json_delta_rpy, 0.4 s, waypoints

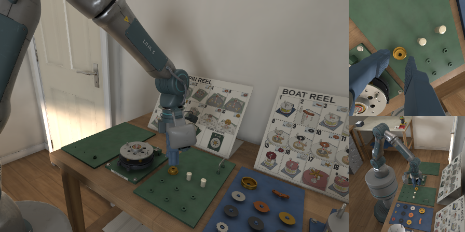R 135 -460 62, -14 -3 -99, -97 20 13, 35. Base. Camera -368 -244 431, 86 -35 -37, -35 -93 7

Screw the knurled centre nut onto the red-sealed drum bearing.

{"arm": {"position": {"x": -3.3, "y": -3.0, "z": -14.0}, "rotation": {"roll": 3.4, "pitch": -0.4, "yaw": 1.9}}}
